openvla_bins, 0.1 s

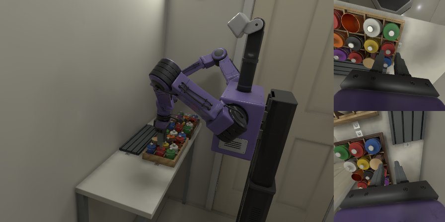R 12 1 1555, -9 93 36, -94 -20 28, 30. L -28 157 1183, -9 93 36, -33 31 -89, 30. Base. Camera 677, 9 -93 -36

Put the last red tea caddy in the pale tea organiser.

128 128 128 128 128 128 81 124 125 114 128 128 128 81 128 128 128
